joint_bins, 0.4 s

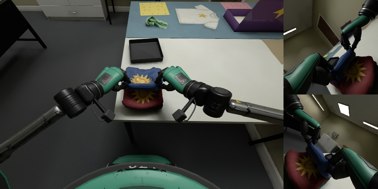R joints 45 69 -73 138 -9 -34 73, 423 -72 913, 44 31 -84, 69 49 53, 1, tips 16 38 124, 24 55 127, 5 53 127, -12 47 122, -28 49 109. L joints 5 50 -30 138 11 -37 31, 422 63 914, 44 -31 -84, -70 48 -54, 2, tips 15 -36 124, 22 -54 127, 1 -51 127, -12 -47 122, -27 -49 110. Torso joints 259. Base. Head 0 51. Camera 121 0 1298, 54 0 -84, 0 -100 0

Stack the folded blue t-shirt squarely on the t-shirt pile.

104 130 132 130 88 129 151 0 128 128 128 128 128 128 128 128 128 128 128 128 128 128 128 102 125 134 130 105 144 131 0 128 128 128 128 128 128 128 128 128 128 128 128 128 128 128 128 128 128 128 128 128
